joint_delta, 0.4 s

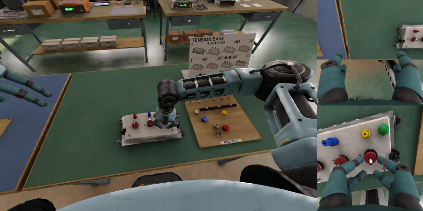R joints 87 34 -102 118 -98 79 6, 369 -71 69, 0 0 -100, -19 -98 0, 28, tips 19 -21 132, 19 23 131, -19 16 130, -19 -17 130. L joints 106 80 -77 113 -75 115 -53, 378 362 310, 0 0 -100, 0 -100 0, 112, tips 19 66 131, 19 -66 131, -19 -66 131, -19 66 131. Torso joints 689. Base. Camera 125 -8 571, 57 -8 -82, -13 -99 0

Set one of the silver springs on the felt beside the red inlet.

R505501505503506505500507t500496500i500503500m500509501r500492501 B500500500
